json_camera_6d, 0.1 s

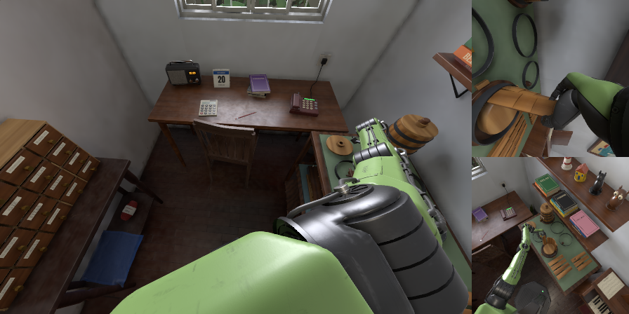R 610 92 647, -6 100 1, 100 6 -1, 20, tips 16 23 124, 16 71 125, 6 45 63, -10 43 56. Base. Camera 1585, 0 -54 -84
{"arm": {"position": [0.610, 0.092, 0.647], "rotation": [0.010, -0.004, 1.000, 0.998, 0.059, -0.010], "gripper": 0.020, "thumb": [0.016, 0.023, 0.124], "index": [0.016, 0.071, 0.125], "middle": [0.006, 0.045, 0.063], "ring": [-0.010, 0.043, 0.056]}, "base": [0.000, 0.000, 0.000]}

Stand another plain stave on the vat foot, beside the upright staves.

{"arm": {"position": [0.612, 0.096, 0.650], "rotation": [0.022, -0.021, 1.000, 0.998, 0.060, -0.020], "gripper": 0.005, "thumb": [0.017, 0.040, 0.120], "index": [0.018, 0.055, 0.121], "middle": [0.006, 0.045, 0.062], "ring": [-0.010, 0.043, 0.056]}, "base": [0.000, 0.000, 0.000]}
